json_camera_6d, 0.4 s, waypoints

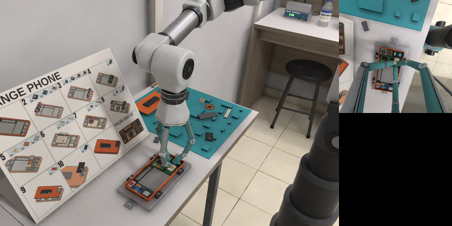R 3 133 830, -3 82 57, 60 47 -65, 9, tips 0 -11 198, 9 5 198, -10 5 198. Base. Camera 626, 3 -83 -56
{"arm": {"position": [0.003, 0.133, 0.830], "rotation": [0.803, -0.318, 0.504, 0.595, 0.468, -0.653], "gripper": 0.009, "thumb": [0.000, -0.011, 0.198], "index": [0.009, 0.005, 0.198], "middle": [-0.010, 0.005, 0.198]}, "base": [0.000, 0.000, 0.000]}

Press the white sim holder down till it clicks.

{"arm": {"position": [-0.010, 0.136, 0.848], "rotation": [0.580, -0.446, 0.682, 0.814, 0.346, -0.467], "gripper": 0.012, "thumb": [0.000, -0.013, 0.200], "index": [0.010, 0.006, 0.199], "middle": [-0.011, 0.007, 0.199]}, "base": [0.000, 0.000, 0.000]}
